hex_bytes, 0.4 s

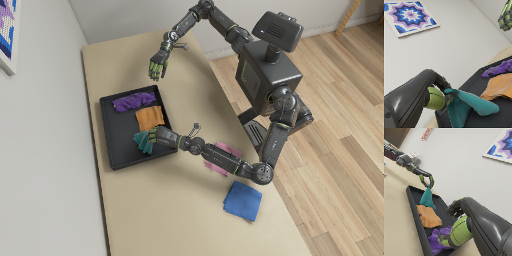R -168 911 874, -20 85 -50, -34 -53 -78, 57, tips 15 11 124, 21 82 125, 4 83 125, -12 83 122, -26 81 111. L -176 948 539, -72 65 23, 62 76 -20, 0, tips 16 -42 122, 21 -58 126, 4 -57 125, -13 -51 122, -28 -54 109. Base. Camera 1835, 0 85 52, 100 0 0

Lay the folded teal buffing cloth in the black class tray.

80080080080080080068980080080080080080080080080080080080080080080080E8E67797CC7E27D2FFF800800800800800800800800800800800800800800800800800800
